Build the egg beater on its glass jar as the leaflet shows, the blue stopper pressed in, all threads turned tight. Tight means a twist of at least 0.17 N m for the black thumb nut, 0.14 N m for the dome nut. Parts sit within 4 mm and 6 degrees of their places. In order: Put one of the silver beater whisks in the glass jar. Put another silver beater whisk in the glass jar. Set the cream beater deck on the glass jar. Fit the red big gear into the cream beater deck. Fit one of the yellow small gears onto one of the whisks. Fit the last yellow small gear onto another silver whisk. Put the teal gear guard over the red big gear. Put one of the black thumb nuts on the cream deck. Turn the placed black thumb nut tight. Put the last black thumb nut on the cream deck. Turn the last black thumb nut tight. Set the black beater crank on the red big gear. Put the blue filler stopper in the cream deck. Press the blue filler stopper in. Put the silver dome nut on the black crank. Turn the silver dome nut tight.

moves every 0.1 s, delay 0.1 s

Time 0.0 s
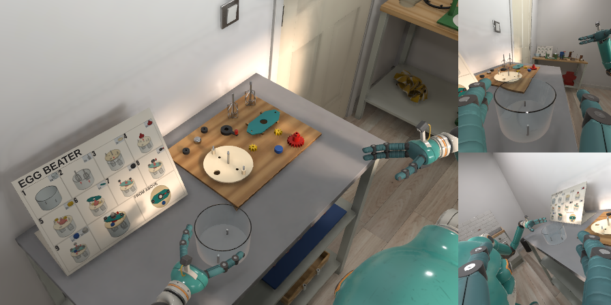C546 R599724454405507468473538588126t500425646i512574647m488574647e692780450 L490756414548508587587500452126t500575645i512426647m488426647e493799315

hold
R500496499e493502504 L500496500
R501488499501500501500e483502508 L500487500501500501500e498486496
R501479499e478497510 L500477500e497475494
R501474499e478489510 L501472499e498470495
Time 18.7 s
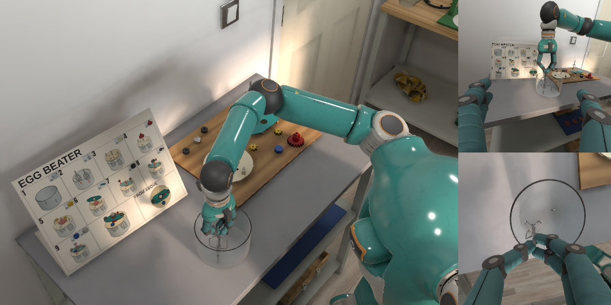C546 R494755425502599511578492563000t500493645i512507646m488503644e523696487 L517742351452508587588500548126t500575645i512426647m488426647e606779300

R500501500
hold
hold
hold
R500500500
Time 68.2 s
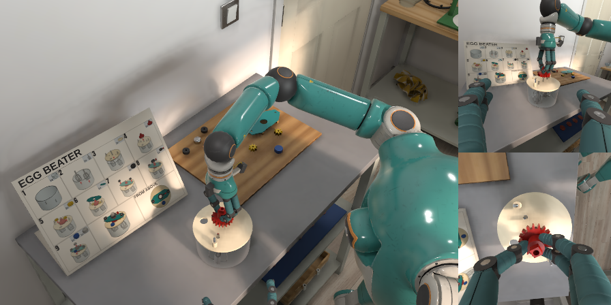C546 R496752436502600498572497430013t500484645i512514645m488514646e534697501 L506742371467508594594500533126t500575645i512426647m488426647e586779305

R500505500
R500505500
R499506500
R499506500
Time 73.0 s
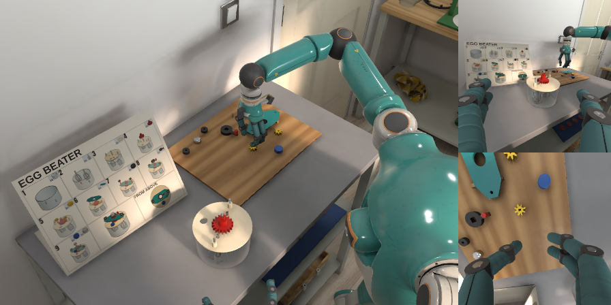C546 R517761519501600500561500421038t500472646i512527647m488527646e584697550 L506742371467508594594500533126t500575645i512426647m488426647e586779305

R507528525
R503526512
R501521503501500500500
R500516500
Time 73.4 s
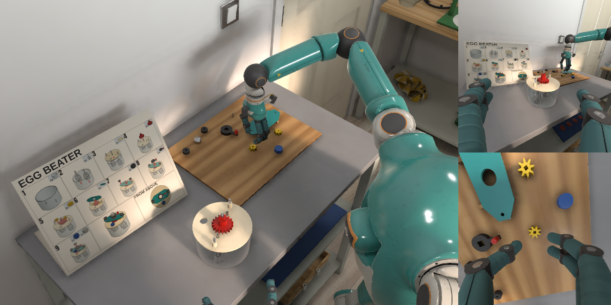C546 R521772530501600500559499420038t500472646i512527647m488527646e590698552 L506742371467508594594500533126t500575645i512426647m488426647e586779305

R500510499
hold
hold
hold
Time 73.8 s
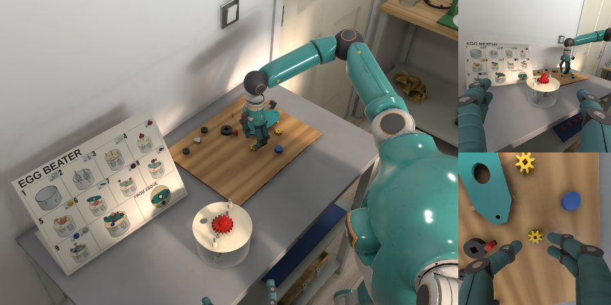C546 R521777530501600501559500420038t500472646i512527647m488527646e589700552 L506742371467508594594500533126t500575645i512426647m488426647e586779305

R500504500
R500508500
R501513500
R500515500499500501500
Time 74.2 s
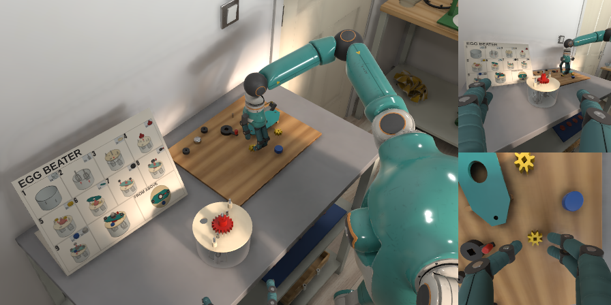C546 R521779530501600501559500420038t500472646i512527647m488527646e589700552 L506742371467508594594500533126t500575645i512426647m488426647e586779305

R500513500e498500499
R500508500
R500503500
R500503500
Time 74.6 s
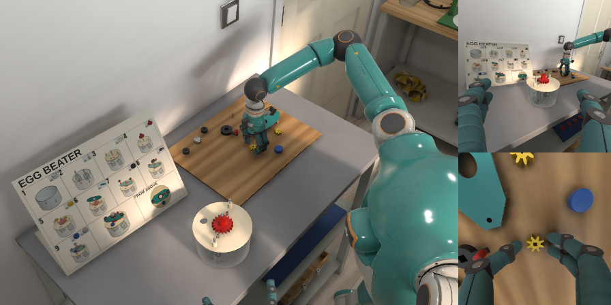C546 R521784530500600500559500420038t500472646i512527647m488527646e588701552 L506742371467508594594500533126t500575645i512426647m488426647e586779305

hold
hold
hold
Rt500506499i500495500m500496500
hold
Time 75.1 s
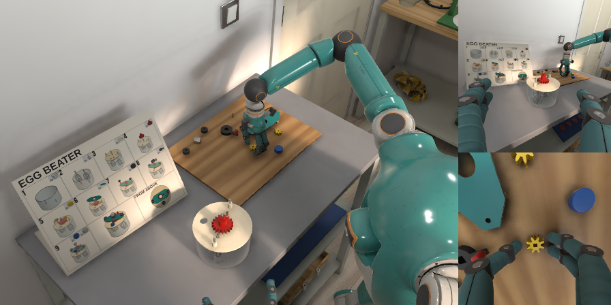C546 R521785530500600500559500420038t500472646i512527647m488527646e588701552 L506742371467508594594500533126t500575645i512426647m488426647e586779305

Rt500506500i500495500m500496500
Rt500505500i500495500m500496500
Rt500504500i500495500m500496500
Rt500505500i500495500m500496500
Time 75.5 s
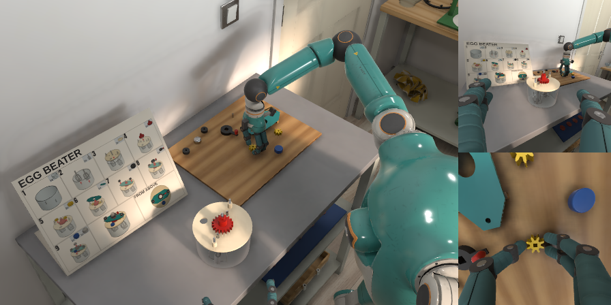C546 R521785530500600500559500420026t500479645i512521647m488522646e588701552 L506742371467508594594500533126t500575645i512426647m488426647e586779305

Rt500505500i500495500m500496500
Rt500499500i500499500m500496500
Rt500501500i500499500m500500501
Rt500506498i500495498m500497499
Rt500513495i500492497m500494497
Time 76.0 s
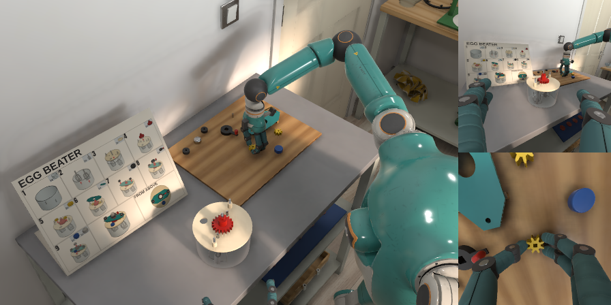C546 R521784530500600500559500420021t500480646i512519647m488519647e588701552 L506742371467508594594500533126t500575645i512426647m488426647e586779305

Rt500515494i500489496m500490496
R501497500m500490496
R501493500t500510497i500493498m500490497
R500489500t500507498i500495499m500492498
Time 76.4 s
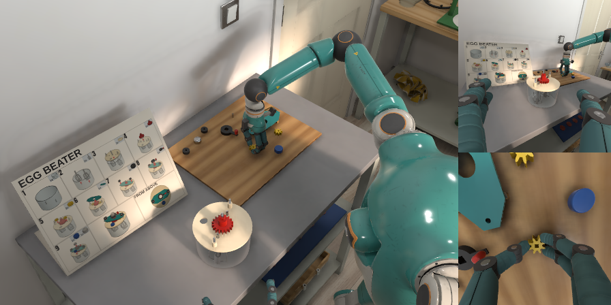C546 R521784530500600500559500420015t500485644i512516646m488519646e588701552 L506742371467508594594500533126t500575645i512426647m488426647e586779305

R500489500
R500491500501500499500
Rt500508497
R500499500
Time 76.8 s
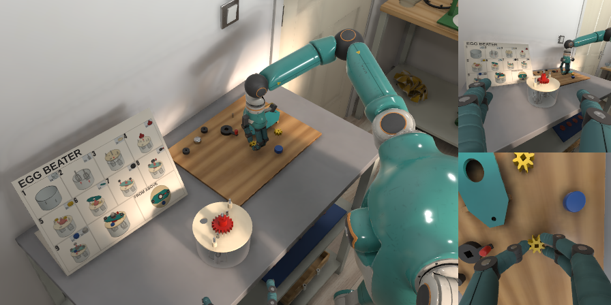C546 R521780530501600500560500420016t500484645i512516646m488519646e589700552 L506742371467508594594500533126t500575645i512426647m488426647e586779305

hold
hold
R500488500
R499474498
R497462490500498500500
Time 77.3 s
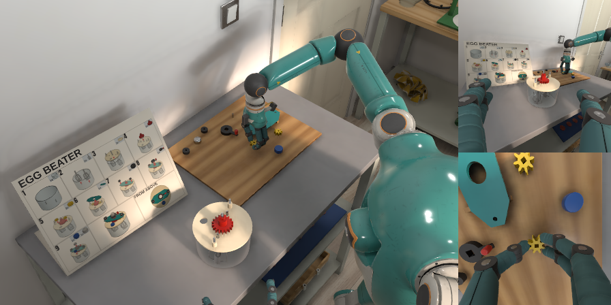C546 R521778530501600501559500420016t500484645i512516646m488519646e589699552 L506742371467508594594500533126t500575645i512426647m488426647e586779305

R494459479499496500500
R490468466499494500500i500494498m500491497
R487480455500493500500t500510496i500493498m500490497
R486487450500493500500t500511495i500492497m500489496e468501488
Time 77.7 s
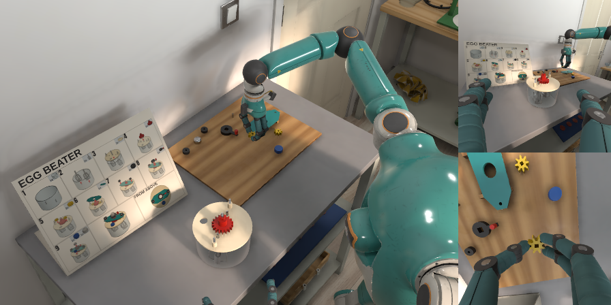C546 R519762522501600500564499423016t500484645i512516646m488519646e587697551 L506742371467508594594500533126t500575645i512426647m488426647e586779305

R485488448500492500500t500512495m500489496e465500486
R486489448499492500500e463499482
R486490449499492500500t500512495i500491497m500490497e463501480
R486489450499492500500t500508497i500494498m500493498e463498476
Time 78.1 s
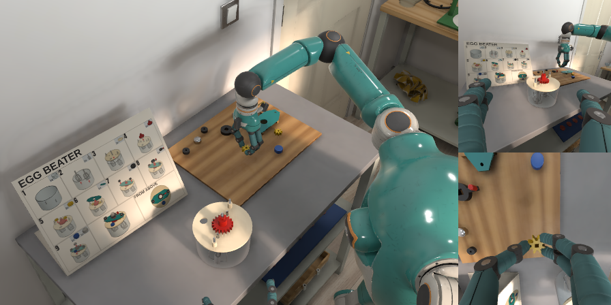C546 R513757500501600500572499431014t500485645i512515646m488517646e572697545 L506742371467508594594500533126t500575645i512426647m488426647e586779305

R485489449499491500500
R486488449500491500500
R486489449500492500500
R486489449499492500500
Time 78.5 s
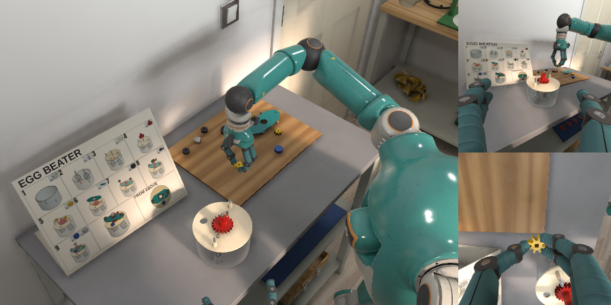C546 R506752478501600500580499440014t500485645i512515646m488517646e556696534 L506742371467508594594500533126t500575645i512426647m488426647e586779305

R486489449499492500500
R486489449499492501500
R486489449499491501500
R486489449499491500500
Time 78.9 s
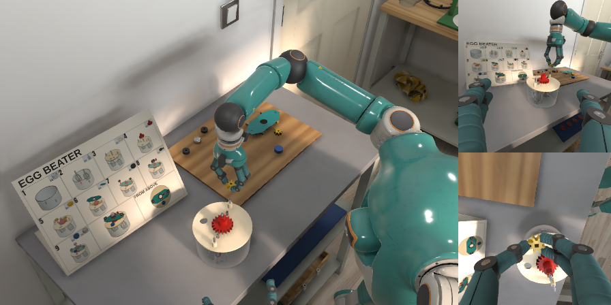C546 R500747456501600499587499450014t500485645i512515646m488517646e543696517 L506742371467508594594500533126t500575645i512426647m488426647e586779305

R486489450500492500500
R487491455500493501500
R489495462499494501500
R493504474499496500500
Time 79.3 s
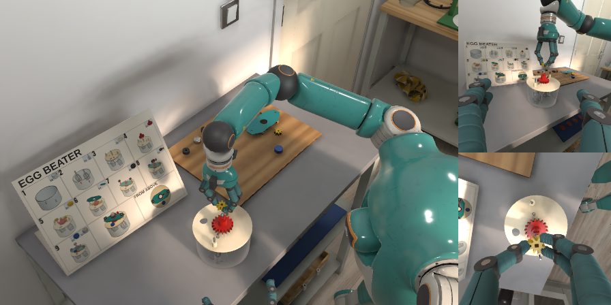C546 R494743435501600499592498461014t500485645i512515646m488517646e534694498 L506742371467508594594500533126t500575645i512426647m488426647e586779305

R496512485500498500500
R498514494500499501500
R499511499
R500506501
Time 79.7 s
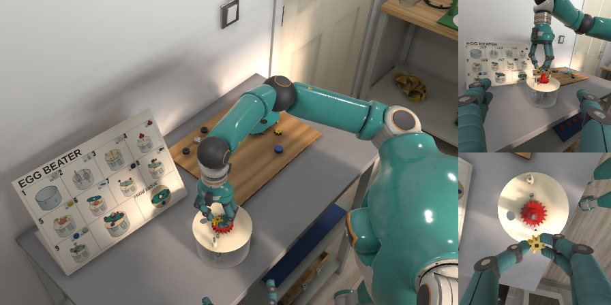C546 R492746427501600499594499465014t500485645i512515646m488517646e532696490 L506742371467508594594500533126t500575645i512426647m488426647e586779305

hold
R500500500
hold
R500501500
R500504500500500499500
R500508500
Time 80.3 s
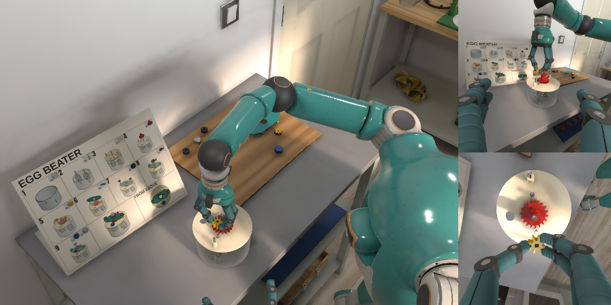C546 R492748427501600498594499465014t500485645i512515646m488517646e532697491 L506742371467508594594500533126t500575645i512426647m488426647e586779305

R500513500500500499500
R500516500500500498500
R500515500
R500511500
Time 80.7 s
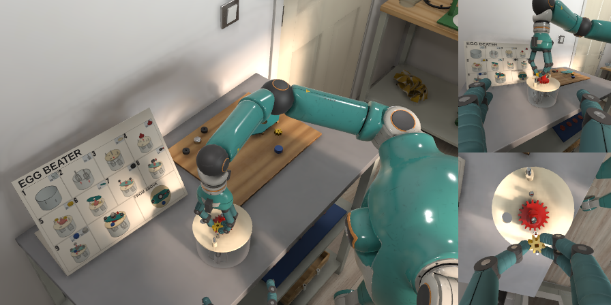C546 R493753427503600498594497465014t500485645i512515646m488517646e531700491 L506742371467508594594500533126t500575645i512426647m488426647e586779305

R500508500
R500507500
hold
hold
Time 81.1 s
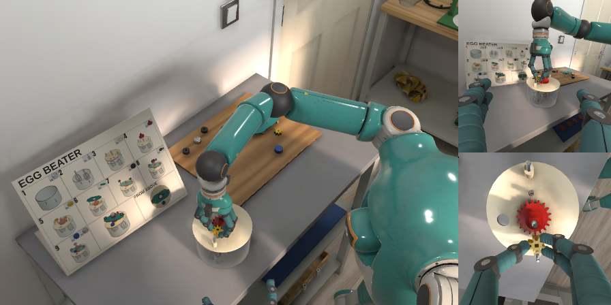C546 R492757427503600498594496465014t500485645i512515646m488517646e531702491 L506742371467508594594500533126t500575645i512426647m488426647e586779305

hold
R500500500500501500500
R500501499
R501502499499501500500
R501503500
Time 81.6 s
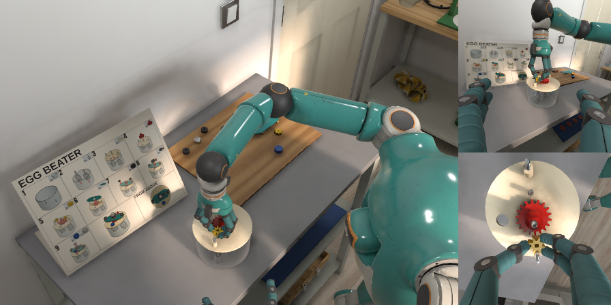C546 R492758427503600498593496465014t500485645i512515646m488517646e531702491 L506742371467508594594500533126t500575645i512426647m488426647e586779305

R500504501500501500500
R499504500500506500500e500497500
R499503500500511500500e501496501
R500501501500515500500
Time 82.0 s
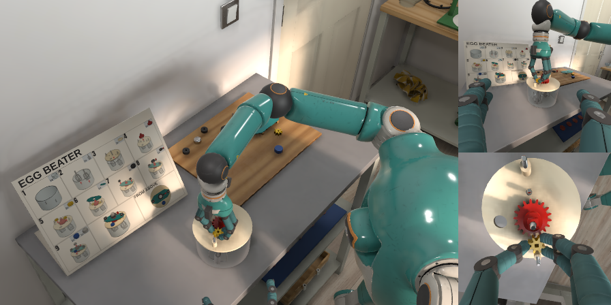C546 R493759427503600498592496461014t500485645i512515646m488517646e531702491 L506742371467508594594500533126t500575645i512426647m488426647e586779305

R500501501500517500500
R500503501500516500500
R500503500500513500500
R500504500500508500500
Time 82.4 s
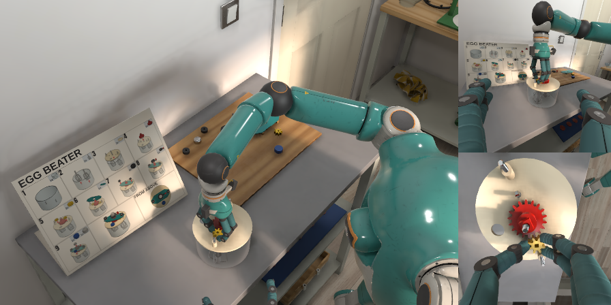C546 R493760427502600497581496441014t500485645i512515646m488517646e531701492 L506742371467508594594500533126t500575645i512426647m488426647e586779305

R500505500
R500505500
hold
R500502500
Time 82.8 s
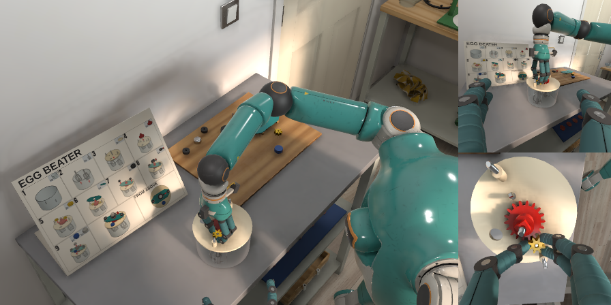C546 R493762427502600497576496435014t500485645i512515646m488517646e531702492 L506742371467508594594500533126t500575645i512426647m488426647e586779305

hold
hold
hold
Rt500504499i500497499m500496499
Rt500501500i500499500m500499500
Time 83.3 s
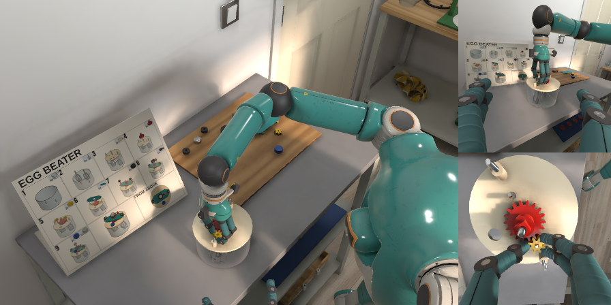C546 R493762427502600497576496436014t500485645i512515646m488517646e531702492 L506742371467508594594500533126t500575645i512426647m488426647e586779305

Rt500499500i500502500m500502500
Rt500498500i500503500m500503500
Rt500496500i500505500m500503500
Rt500490500i500510500m500508500
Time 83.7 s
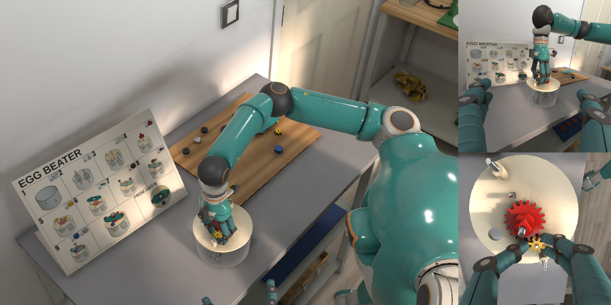C546 R493762427502600497576496436019t500483645i512517646m488520646e531702492 L506742371467508594594500533126t500575645i512426647m488426647e586779305

Rt500488500i500512501m500510500
Rt500490500i500510500m500508500
Rt500496500i500504500m500502500
hold
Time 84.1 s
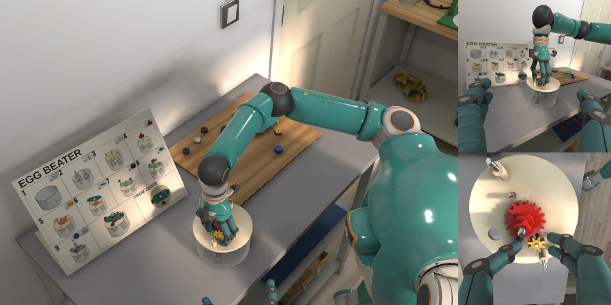C546 R493762427502600497576496436040t500471645i512528647m488529646e531702492 L506742371467508594594500533126t500575645i512426647m488426647e586779305

Rt500501500i500499500m500498500
hold
R500493500
R500481500
R500467500
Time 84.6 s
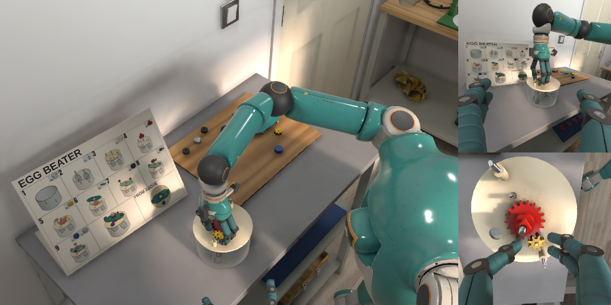C546 R493760427502600497576496436039t500472645i512527646m488527646e531702492 L506742371467508594594500533126t500575645i512426647m488426647e586779305

R500455500
R503453508500496500500
R509461521500489500500
R515478535500484500500
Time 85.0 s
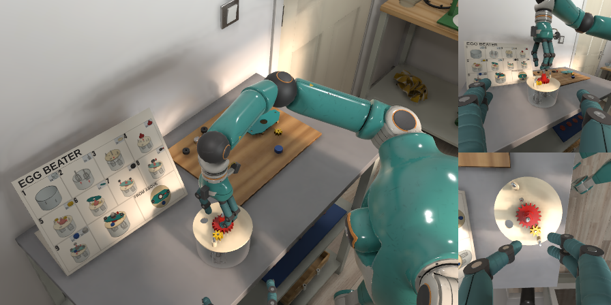C546 R493742429502600497579497439039t500472645i512527646m488527646e533694492 L506742371467508594594500533126t500575645i512426647m488426647e586779305

R519497544500481500500
R520509549501479500500
R520512549501478500500
R520512549500478500500
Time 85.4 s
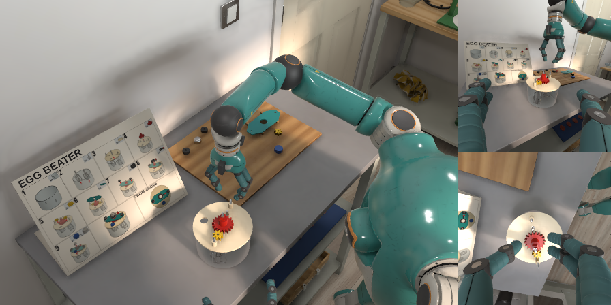C546 R501741448502600498593497464039t500472645i512527646m488527646e539693509 L506742371467508594594500533126t500575645i512426647m488426647e586779305

R520513549500478500500
R521513549500478500500
R521512549500478500500
R520512549501477500500
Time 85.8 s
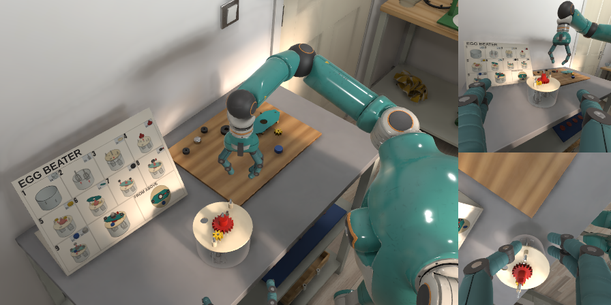C546 R510746469502600498600498496039t500472645i512527646m488527646e551697528 L506742371467508594594500533126t500575645i512426647m488426647e586779305

R520512548501477501500e540499532
R520512548500478500500
R521512549500478500500
R521513549500477500500
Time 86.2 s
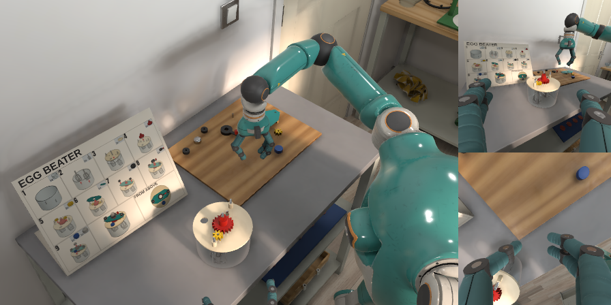C546 R519751490502600499596498529039t500472645i512527646m488527646e568697543 L506742371467508594594500533126t500575645i512426647m488426647e586779305

R520512549500477500500
R520511549501477500500
R521511549501477501500
R521512549500478501500
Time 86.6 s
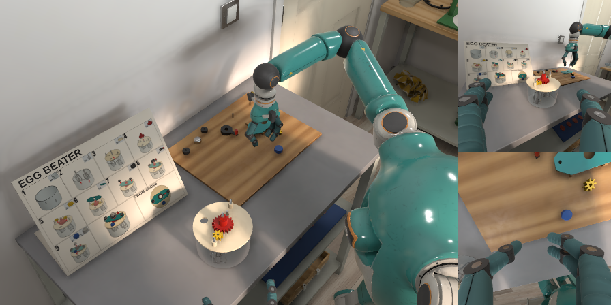C546 R528756512502600500581499559039t500472645i512527646m488527646e588696551 L506742371467508594594500533126t500575645i512426647m488426647e586779305

R520512549500477500500
R520512549500477500500
R520512549501477501500
R519514546501479501500
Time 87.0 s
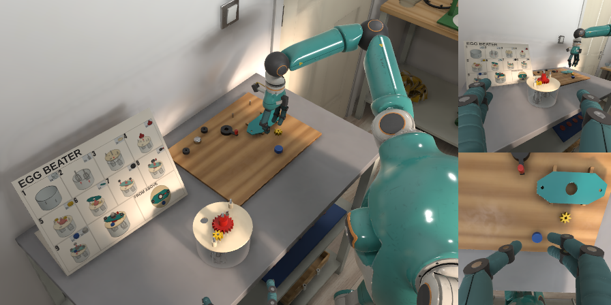C546 R536762533501600499557500582039t500472645i512527646m488527646e605692553 L506742371467508594594500533126t500575645i512426647m488426647e586779305

R517519541500483501500
R513523531500487500500e511500499
R508524517501491500500
R502521507501494500500
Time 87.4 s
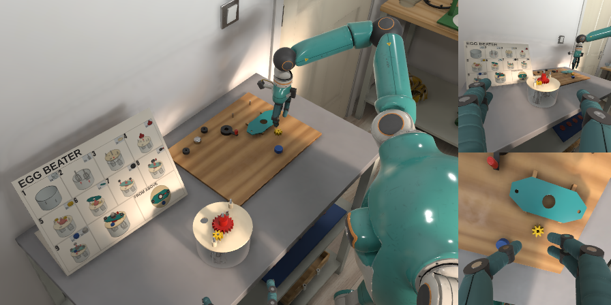C546 R543770548501600499536500593038t500472645i512527646m488527646e614689552 L506742371467508594594500533126t500575645i512426647m488426647e586779305

R501517502
R500511500
R500505499
hold
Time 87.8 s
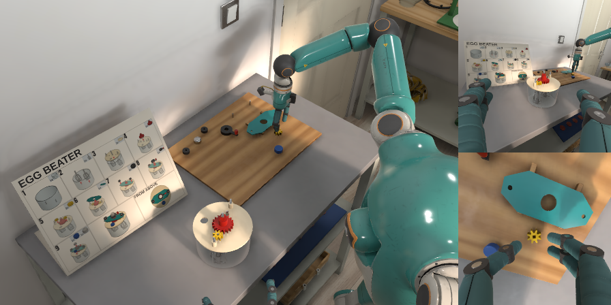C546 R544776549501600500533500594038t500472645i512527646m488527646e613690552 L506742371467508594594500533126t500575645i512426647m488426647e586779305

hold
hold
R500504500
R500509500
R500514499
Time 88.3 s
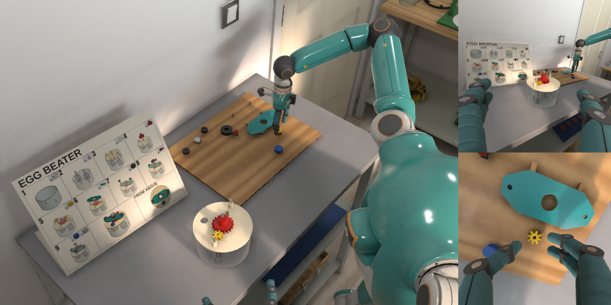C546 R544778549501600500533500594038t500472645i512527646m488527646e613690552 L506742371467508594594500533126t500575645i512426647m488426647e586779305

R500516499
R499513500
R499508500
R500505500
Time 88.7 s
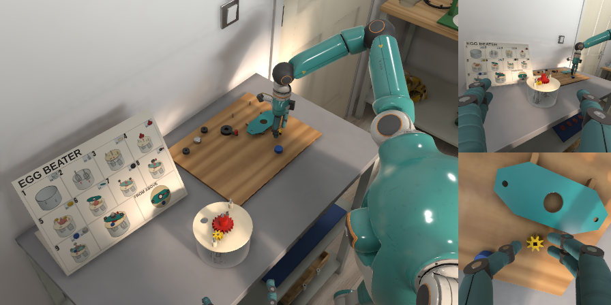C546 R543783549501600500533500594038t500472645i512527646m488527646e610692553 L506742371467508594594500533126t500575645i512426647m488426647e586779305

R501503500
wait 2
R500500500t500504500i500496500m500496500
Rt500505500m500495500
Ri500495500
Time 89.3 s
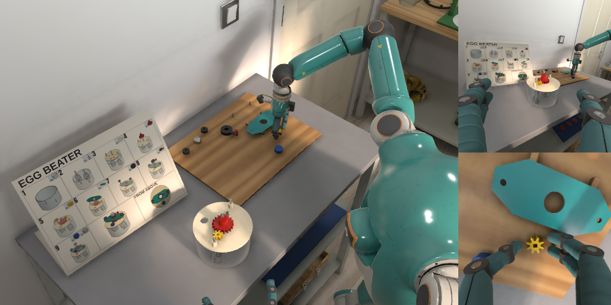C546 R544784549501600500533500594037t500472645i512527646m488527646e610692553 L506742371467508594594500533126t500575645i512426647m488426647e586779305

Rt500505500i500496500m500495500
Rt500505500i500496500m500495500
Rt500505500i500496500
Rt500505500i500496500m500495500
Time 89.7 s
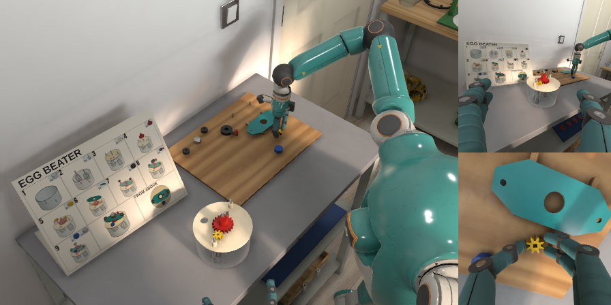C546 R543784549501600500533500594026t500478645i512522646m488521646e610692553 L506742371467508594594500533126t500575645i512426647m488426647e586779305

Rt500505500i500496500m500495500
Rt500499500i500496500m500501500
Rt500503499i500499499m500498499
Rt500508497i500495498m500494498
Rt500514495i500493497m500490497
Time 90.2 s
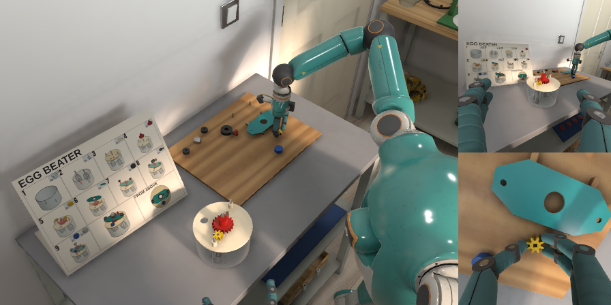C546 R543784549501600500533500594021t500480646i512518647m488519647e610692553 L506742371467508594594500533126t500575645i512426647m488426647e586779305

Rt500510496i500494498m500492497
R500496500t500509497i500493498m500492498
R500491500
R500488500
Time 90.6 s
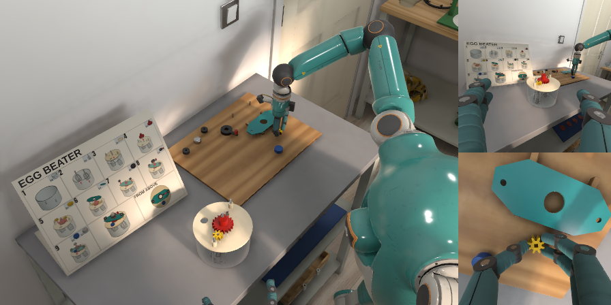C546 R543784549501600500533500594017t500484645i512518646m488518646e610692553 L506742371467508594594500533126t500575645i512426647m488426647e586779305

R500489500
R500493500
hold
hold
